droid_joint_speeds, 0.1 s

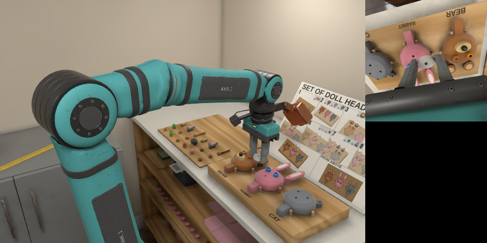R joints -22 -13 117 0 76 12, 482 171 133, 0 1 -100, -18 98 1, 37. Base. Camera -10 -617 666, 28 87 -41, 95 -32 -3

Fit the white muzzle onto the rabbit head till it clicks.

[0.14, -0.01, 0.06, 0.00, -0.05, -0.14, 0.73, 0.000, 0.000, 0.00]
